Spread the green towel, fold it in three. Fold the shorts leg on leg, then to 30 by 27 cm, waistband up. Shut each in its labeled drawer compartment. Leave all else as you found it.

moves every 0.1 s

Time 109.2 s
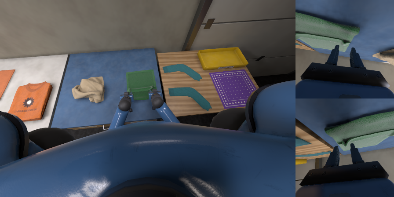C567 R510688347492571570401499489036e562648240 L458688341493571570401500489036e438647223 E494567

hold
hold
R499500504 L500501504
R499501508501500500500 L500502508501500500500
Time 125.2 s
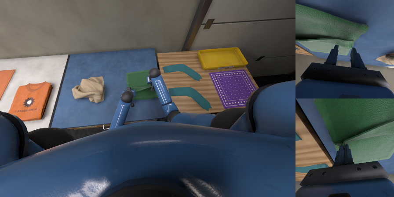C567 R508691366497598522401500488004e540645281 L461690349493578562401500488040e442649236 E494567

R500500505490500499500 L502498497
R500500505491500499500 L502498497
R500501505491500499500 L503499498
R500501505491500499500 L503499498
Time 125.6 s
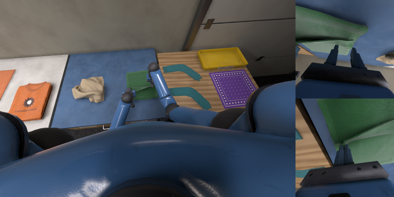C567 R508691368499600509401500488004e537641290 L462689348493578562401500488040e442649236 E494567

R500501505490500499500 L503499498
R500501505490500499500 L504499498
R500501505491500499500 L504499498
R500502505492500499500 L503499498
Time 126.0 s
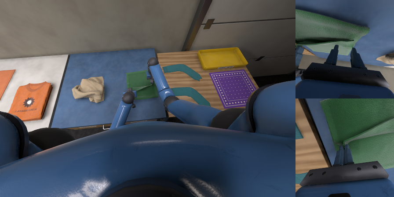C567 R508692371501600492401500488004e535635300 L464689347493578562401500488040e442649235 E494567

R500503504493500499500 L503500498
R500503504493500499500 L504500498
R500504505493500499500 L504500499
R500505504493500499500 L504499499
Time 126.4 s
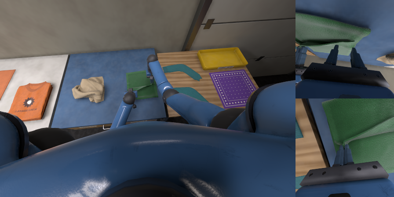C567 R508694373503598481401500488004e532629309 L465689346493578562401500488040e442649236 E494567

R500505503494500499500 L503500499
R500503502496500500500 L502500499
R500501501
hold
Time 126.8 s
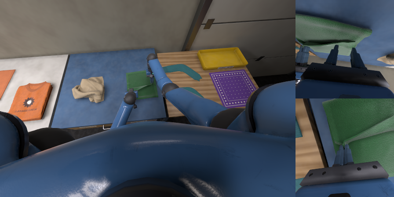C567 R508695374503597474401500488004e531624314 L466689346493579561401500488040e441649235 E494567

hold
L505500500497500500460
L511501501495500499500
L516502502492500499500
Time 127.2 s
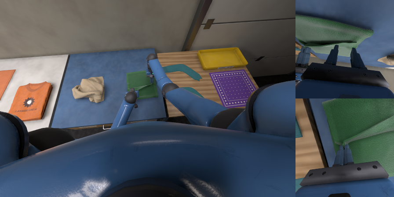C567 R508695374503597475401500488004e531624315 L469689346493581559401500488040e442649238 E494567

L518504502490500499500
L518504503489500499500
L516505503488500498500
L514506503489500498500
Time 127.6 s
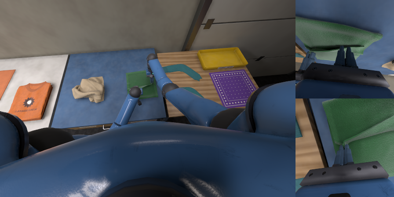C567 R508695374503597475401500488004e531624314 L476691347495590544401500488002e447649249 E494567

L512507503489500499500
L509508503489500499500
L507508503489500498500
L505510504491500499500
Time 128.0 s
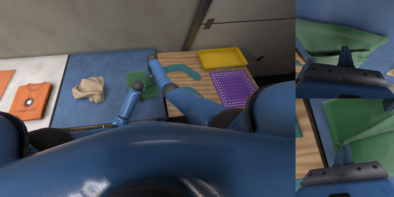C567 R508695374503597475401500488004e531624314 L481695349497596528401500488000e451648259 E494567

L504511505494500499500
L502510503495500499500
L500508502
L500504502499500500500
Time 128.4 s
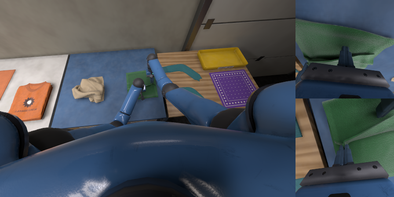C567 R508695374503597474401500488004e531624314 L482699350498598521401500488000e453646264 E494567

hold
hold
hold
L499500502
L499500505
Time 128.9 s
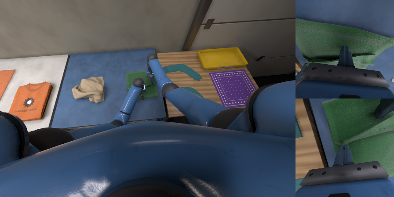C567 R508695374503597475401500488004e531624314 L482700351498598521401500488000e453646265 E494567

L499500508
L498500510
L497500511
L496500510
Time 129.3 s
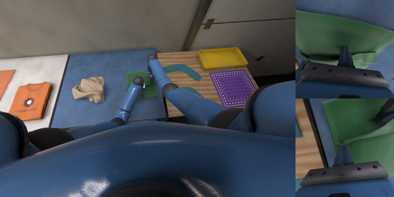C567 R508695374503597475401500488004e531624314 L481700355498598521401500488000e454645268 E494567

L496499510
L496499510
L495500510
L495500510
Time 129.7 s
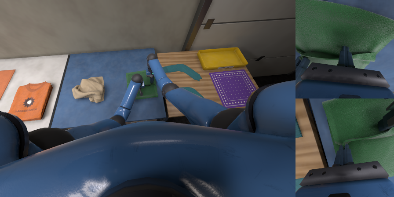C567 R508695374503597475401500488004e531624314 L479700360498598521401500488000e454644272 E494567

L495500509
L494499509
L493499509
L493499509
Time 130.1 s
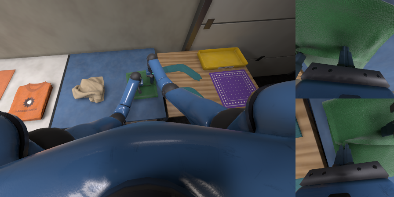C567 R508695374503597475401500488004e531624314 L476700364498598521401500488000e454643275 E494567

L492500508
L492500506
L491499505
L491499504
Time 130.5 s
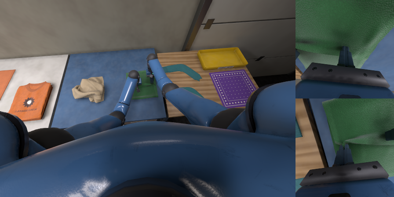C567 R508695374503597474401500488004e531624314 L473700367498598521401500488000e453642277 E494567

L490500503
L489500502
L489500502
L489500502
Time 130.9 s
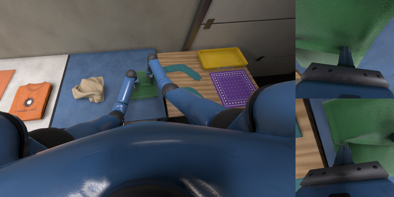C567 R508695374503597474401500488004e531624314 L468700368498598521401500488000e452642278 E494567

L489499502
L489499502
L489500502
L489500502
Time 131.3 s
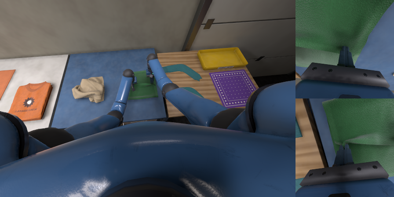C567 R508695374503597474401500488004e531624314 L462700369498598521401500488000e450642278 E494567

L489499502
L490500502
L489500502
L489499502
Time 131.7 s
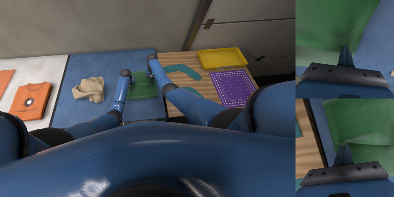C567 R508695374503597474401500488004e531624314 L458700370498598521401500488000e449642279 E494567

L492499502
L494500501
hold
hold
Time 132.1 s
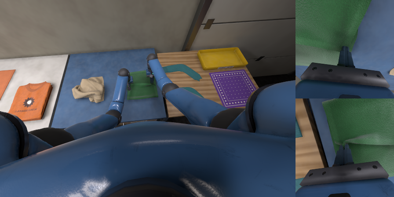C567 R508695374503597474401500488004e531624314 L455700371498598521401500488000e448642279 E494567

hold
R500500500500500500530
hold
hold
hold
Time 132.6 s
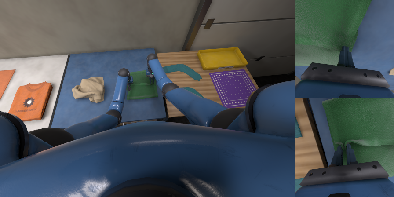C567 R508695374503597474401500488023e531624315 L455700371498598521401500488000e448642279 E494567

hold
hold
R500500502502500500500 L499497500500500500534
R500500506505500500500 L498494500
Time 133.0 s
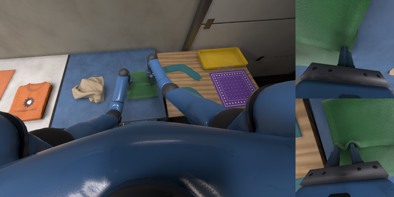C567 R508695374503597475401500488034e531624314 L455700371498598521401500488000e448642279 E494567

R501501510509500501500 L496489501501500500500
R501501514512500501500 L495485501502500500500
R501500514514501502500 L495482501502500500500
R501499511514502503500 L496482502503498499500
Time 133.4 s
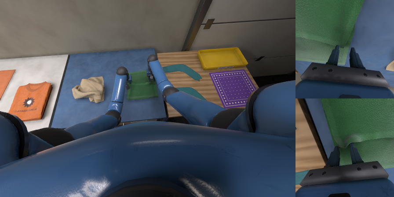C567 R508696379501599490401500489034e533629309 L453695371498597523401500488034e447642278 E494567

R503498508513505503500 L497482502503495498500
R502494507511509504500 L497482503503492496500
R502489506509511506500 L498482504503490494500
R502485505508511506500 L498483504503489494500
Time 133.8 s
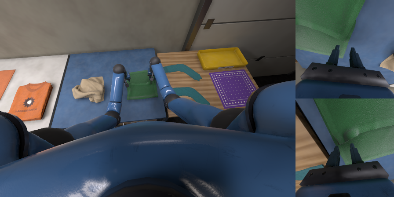C567 R508694383495600508400496499034e536635301 L452687372500596527402506479034e446642278 E494567

R502481504508511506500 L498483504503489495500
R502477504509511506500 L498483505503489494500
R503473504509512505500 L499482505504489494500
R503470504508512505500 L499482506504490495500
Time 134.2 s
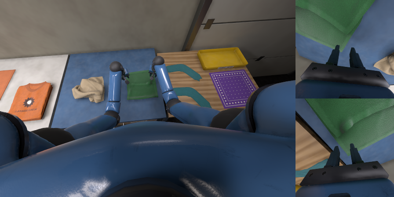C567 R510683385489596525403484517034e539639295 L451678375504594533409517462034e445642278 E494567

R503472503507510505500 L499485505503491495500
R502478502506507504500 L499489505502493496500
R501485501504505503500 L500493503501496498500
R501494500 L500497501501498499500
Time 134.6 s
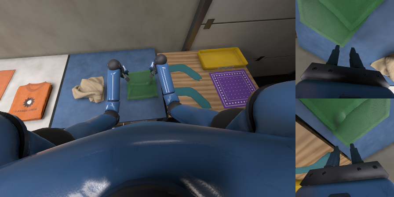C567 R511673386486593535407476527034e540641292 L450673377505593537415524453034e445642279 E494567

L500499500
hold
hold
R500502500 L500502500
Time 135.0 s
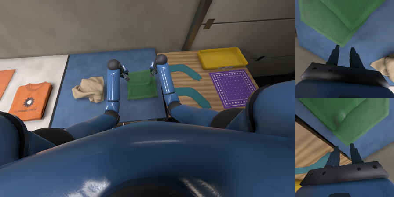C567 R511673386486593535407476527034e540641292 L450673377506593537415524452034e445642279 E494567

R500509500e500509501 L500509500e500509501
R500517500e500518501 L500517500e500518501
R500521500e500522500 L500522500e500522500
R500521501e500521500 L500521500e500521500
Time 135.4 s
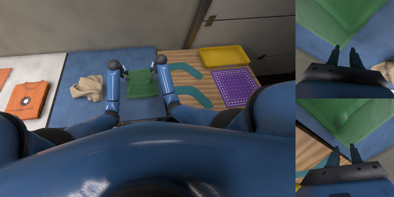C567 R511673386486593535407476527034e540640292 L450673377506593537415524452034e445641278 E494567

R500519500e500520501 L500519500e500520501
R500512499e500515501 L500512500e500514501
hold
hold
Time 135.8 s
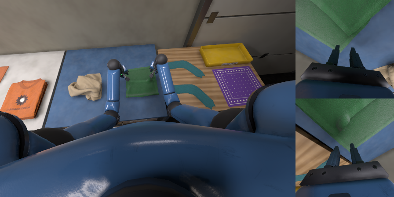C567 R511672386486593535407476527034e540641292 L450672377506593537415524452034e445642279 E494567

hold
L500500499
hold
R500500501500501501500 L500500501500499499500
R500500502499503503500 L500500502499496497500
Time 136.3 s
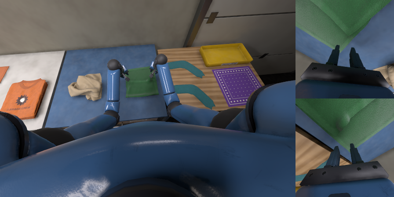C567 R511673386486593535407475528034e540641292 L450673377506593537416525452034e445642279 E494567

R500500504498507505500 L499500504499493494500
R499500506497510508500 L499500506500490491500
R499500507497512510500 L499500507500488489500
R499499508497513511500 L499500507499487489500
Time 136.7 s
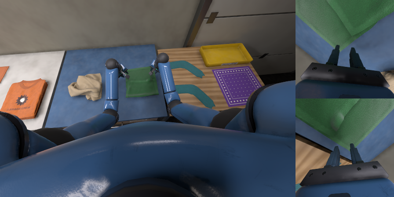C567 R510673389480592533415467542034e541640294 L450673379512592538428534440034e444641280 E494567

R499499507497513511500 L499499507499487489500
R499500507497513511500 L499499508499487489500
R499500507497513511500 L499500507499487489500
R499500507497513510500 L499500507499487489500
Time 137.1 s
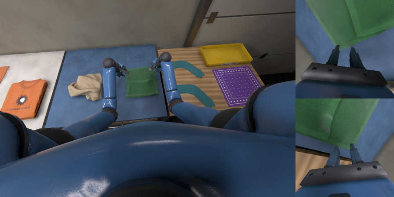C567 R510673392471590534432456559034e543639296 L449673383520590540448544427034e442640282 E494567

R499500508497513510500 L500500507499487489500
R499500508497513511500 L499500507500487489500
R500499508497513511500 L499500508500487489500
R500499508497513511500 L500500507499487489500
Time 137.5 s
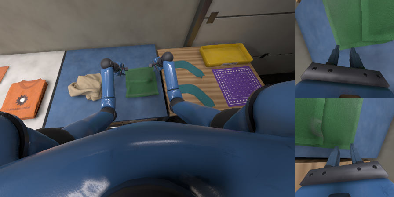C567 R510673396464586536454450573034e544638298 L449673386527586543472550418034e441640283 E494567

R499500507497513510500 L500499507499487489500
R499500507496512510500 L499499507498488489500
R500500507495512510500 L499500507497488489500
R500501507493511510500 L499500506495489488500
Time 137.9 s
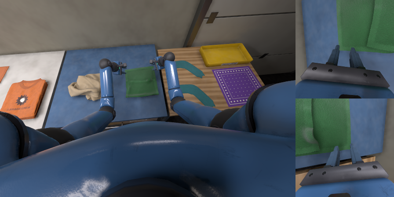C567 R509673399459583538474449582034e545638299 L449673389532583546494550414034e439639284 E494567

R499501506491510510500 L500501506494490488500
R499501506490510510500 L500501506493490489500
R500501506491510510500 L500501506493490489500
R500501506491510510500 L500501505493490488500
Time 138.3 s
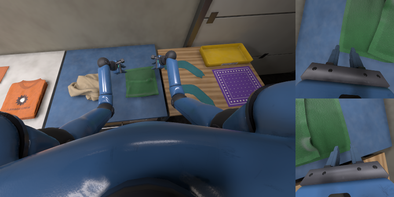C567 R509674402451580533498461592034e546635303 L449673392540580544520539410034e437637288 E494567

R499501506490510510500 L501501505493490488500
R499501506490510510500 L500501505493490488500
R500501506491510510500 L500502505493489488500
R500502506491511509500 L500501506493489489500
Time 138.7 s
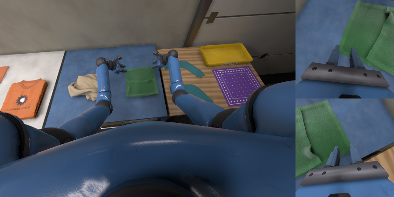C567 R509674405443577530518477596034e548632308 L449674395548577542541523412034e435635291 E494567

R499501507491511509500 L500501506493490489500
R499501507490510510500 L500501506493490488500
R500502506491509509500 L500502505493491489500
R500501505494507507500 L500502503495493492500
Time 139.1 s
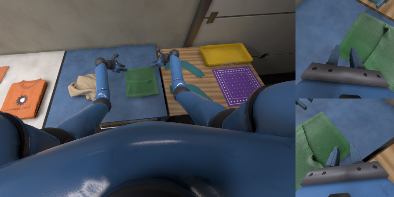C567 R508675408437573528535495593034e549629312 L449675397555572542556505417034e433633294 E494567

R499501503496505505500 L501500502497495494500
hold
R500499499 L500499500
R500499499500500500500
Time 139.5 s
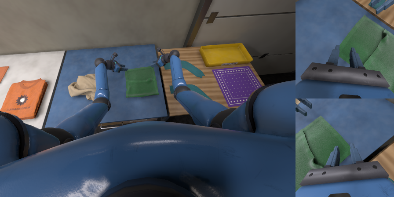C567 R508675409435571528540500592034e549629313 L449675398557571542560500420034e433632295 E494567

hold
R500501500 L500501500
R499503500 L501504501
R498506500 L502507502
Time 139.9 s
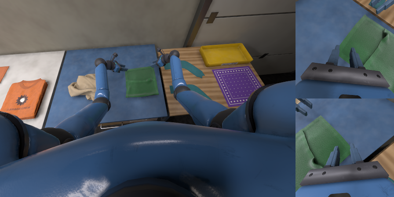C567 R508676409435571528540500592034e549629313 L449676398557571542560500420034e433632295 E494567

R497510501 L503510502
R497512501 L503512502
R496513500 L503513503
R496513500 L502513503
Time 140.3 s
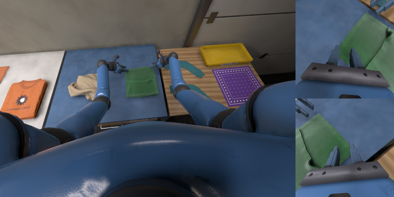C567 R507681409435571528540500592034e548628314 L451681399557571542560500420034e433631297 E494567

R497513501 L502513503
R497512501 L502512503
R497509500 L502509502
R498505500 L501506501
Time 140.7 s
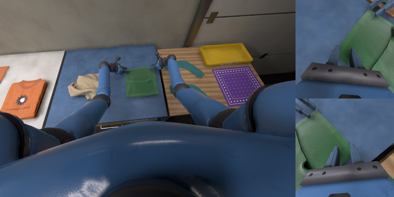C567 R505687409435571528539500592034e548626315 L451687401557571542560500420034e433629299 E494567

R500502500500500501500
L500500500
hold
hold
R499500500
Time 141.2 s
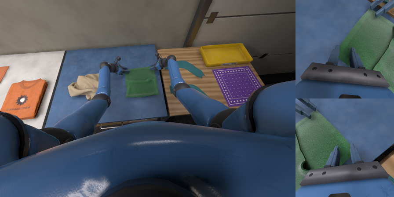C567 R505687410435570528539500592034e548626316 L451687401557571542560500420034e433629299 E494567

R499501500 L501500500
R498501500
R498501501 L501501500
R499501501
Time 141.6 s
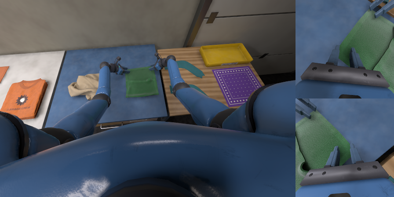C567 R504688410435570528539500592034e547625316 L452688401557571542560500420034e433629299 E494567

R499502501
R498502500
L501501500
R499502499500500500494 L501501500500500500494
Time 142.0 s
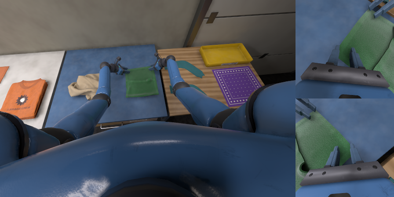C567 R504688410435570528540500592034e547625317 L452688401557571543560500420034e433629300 E494567

R499502499 L502501500
R498502498499500500490 L502501498499500500490
R498502497 L502501498
R498502496500500499493 L502501498500500500494
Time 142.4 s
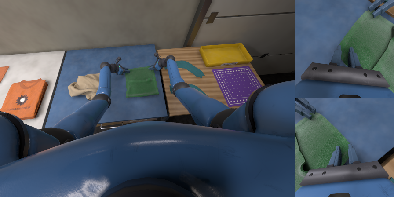C567 R503688410435570528540500592024e547625317 L453688401557571542560500420024e434629299 E494567

R498503496 L503501498
R498503496499500500496 L503501498500501500495
R497503496 L502502498
R497503496500499500493 L502502498500500500493
